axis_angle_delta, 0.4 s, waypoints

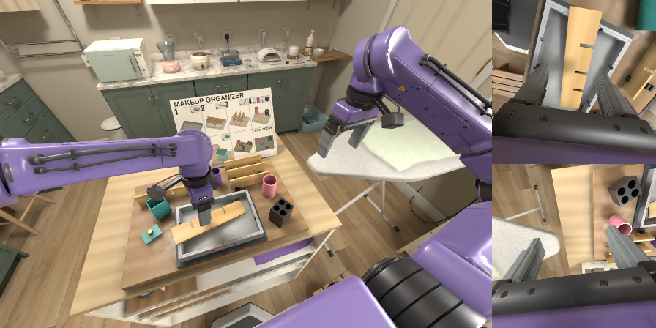R 370 -391 282, 0 0 -100, 0 100 0, 94. L 410 -7 145, -3 12 -99, 99 12 -2, 71. Base. Camera 125 -30 586, 65 -26 -71, -37 -93 0

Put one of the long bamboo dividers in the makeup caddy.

right position: 0.0 0.0 0.0
left position: 0.4 0.9 -3.8; rotation: 0.35 -0.72 0.59 3.7
base: 0.0 0.0 0.0
